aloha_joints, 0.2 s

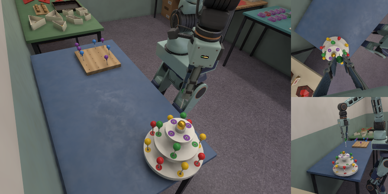R joints -80 15 -31 100 6 68 84, 301 356 331, 2 -3 -100, -60 -80 1, 24. Torso joints 381. Base. Camera 648 637 701, -40 -59 -70, -86 51 7
[-1.402, 0.266, -0.547, 1.745, 0.108, 1.181, 1.467, 0.17, 0.381, 0.000, 0.000, 0.000]

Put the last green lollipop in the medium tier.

[-1.430, 0.346, -0.504, 1.630, 0.142, 1.219, 1.538, 0.15, 0.381, 0.000, 0.000, 0.000]
